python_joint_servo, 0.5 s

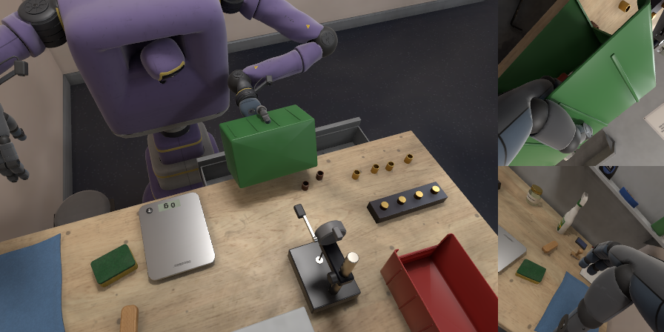R joints 83 57 -45 115 69 -102 45, 481 -305 323, 0 -1 -100, 100 0 0, 83, tips 17 -11 104, 26 92 107, 7 92 107. L joints 52 57 -93 140 -40 -87 -84, 433 237 181, 84 1 54, -54 -1 84, 0, tips 17 -32 104, 26 -45 105, 7 -45 105. Torso joints 398. Camera 1024 0 848, -57 18 -80, 31 95 -1
right.servo_j([1.443, 0.996, -0.789, 2.006, 1.196, -1.773, 0.793])
right.gripper.move(0.083)
right.move_thumb(0.017, -0.011, 0.104)
right.move_index(0.026, 0.092, 0.107)
right.move_middle(0.007, 0.092, 0.107)
left.servo_j([0.912, 0.993, -1.628, 2.445, -0.706, -1.510, -1.474])
left.gripper.move(0.000)
left.move_thumb(0.017, -0.032, 0.104)
left.move_index(0.026, -0.045, 0.105)
left.move_middle(0.007, -0.045, 0.105)
torso.move(0.398)

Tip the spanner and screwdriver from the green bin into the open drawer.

left.servo_j([0.839, 0.980, -1.678, 2.408, -0.945, -1.543, -1.420])
left.move_thumb(0.018, -0.054, 0.093)
left.move_index(0.026, -0.029, 0.095)
left.move_middle(0.007, -0.036, 0.101)
